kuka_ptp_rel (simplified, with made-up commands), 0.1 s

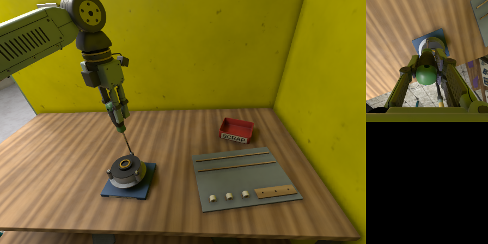R joints -70 119 75 86 62 105 -14, 694 173 248, 0 0 -100, -16 -99 0, 31. Torso joints 607. Base. Camera 359 -165 511, 75 30 -58, 33 -94 -6

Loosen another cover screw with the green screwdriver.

PTP_REL {A1 0.33, A2 -0.49, A3 -0.53, A4 0.24, A5 0.73, A6 0.69, A7 -13.05}
GRIP(21.6)
